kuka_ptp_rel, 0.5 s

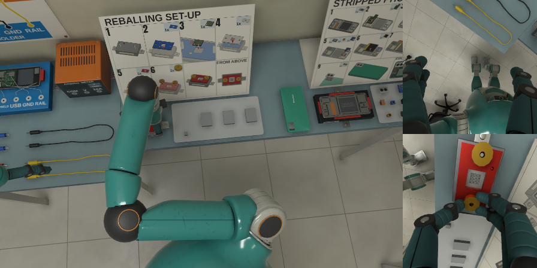R joints 166 -24 124 107 71 89 151, 500 -164 53, 1 0 -100, 96 -28 1, 15, tips 0 -16 145, 12 17 147, -12 15 145. L joints 164 70 -87 85 -54 115 -34, 468 194 274, 0 0 -100, 0 -100 0, 126, tips 0 75 145, 12 -74 147, -12 -74 147. Torso joints 277. Base. Camera 162 -96 987, 23 -16 -96, -58 -81 0

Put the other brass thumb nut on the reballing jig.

R: PTP_REL {A1 -0.39, A2 -0.10, A3 -0.41, A4 -0.09, A5 0.16, A6 0.43, A7 6.95}
R: GRIP(0.4)
R: SET_thumb({thumb_x 0.0, thumb_y -15.9, thumb_z 8.4})
R: SET_index({index_x 0.0, index_y 14.7, index_z 6.1})
R: SET_middle({middle_x 0.0, middle_y 11.2, middle_z 5.3})
